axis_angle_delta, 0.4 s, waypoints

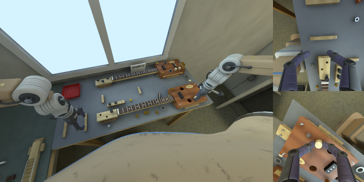R 281 -516 69, 1 -9 -100, -58 81 -8, 16, tips 0 -16 146, 0 16 146. L 295 250 102, 0 0 -100, 100 0 0, 47, tips 0 32 146, 0 -32 146. Base. Head -14 57. Camera 82 -19 646, 52 -13 -84, -25 -97 0

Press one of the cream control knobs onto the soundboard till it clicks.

right position: 0.0 0.0 0.0; rotation: 0.69 -0.69 0.20 0.2; gripper: 1.8; thumb: 0.0 -0.2 0.0; index: 0.0 0.2 0.0
left position: 0.0 0.0 0.0; rotation: 0.74 -0.66 -0.07 0.3; gripper: 4.7; thumb: 0.0 0.0 0.0; index: 0.0 -0.1 0.0
base: 0.0 0.0 -0.1
head: 0.1 0.0
